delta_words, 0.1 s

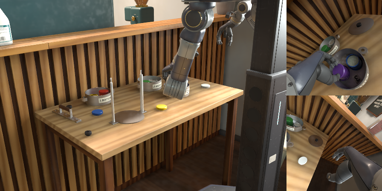R 465 324 1752, 0 100 0, -56 0 83, 53, tips 15 13 124, 24 81 125, 6 81 125, -10 40 66, -22 39 59. L 147 510 1581, -1 100 0, 62 0 -79, 26, tips 15 -25 125, 24 -67 126, 6 -66 126, -10 -40 66, -21 -39 60. Base. Camera 579, -1 34 94, 100 2 0

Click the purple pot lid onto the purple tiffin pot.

R right 0 close 1t500500500i500500500m500500500r500500500l500500500 L close 4t500498500i500501500m500500499r500499500l500501500 B500500500
